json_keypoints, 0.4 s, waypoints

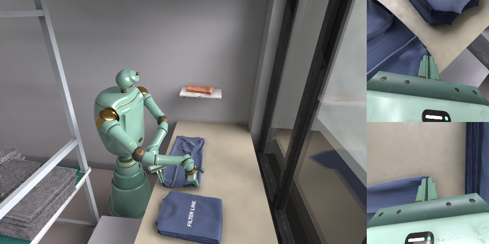R 658 -214 840, 33 12 -94, 17 -98 -7, 3. L 421 -247 838, 48 -42 -77, -69 -72 -4, 3. Base. Camera 877 -1267 1877, -25 85 -47, 96 29 1
{"right": {"points": [618.6, -228.4, 952.8, 656.2, -202.4, 841.2, 660.3, -225.3, 839.7]}, "left": {"points": [362.6, -197.1, 930.0, 412.8, -255.3, 837.2, 428.4, -238.9, 838.1]}, "base": [0.0, 0.0, 0.000]}

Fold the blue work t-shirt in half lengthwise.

{"right": {"points": [615.7, -211.8, 969.8, 653.8, -188.9, 857.8, 657.4, -208.6, 856.8]}, "left": {"points": [365.6, -183.1, 950.6, 410.7, -242.5, 855.7, 428.2, -223.7, 855.7]}, "base": [-0.2, -0.1, 0.000]}
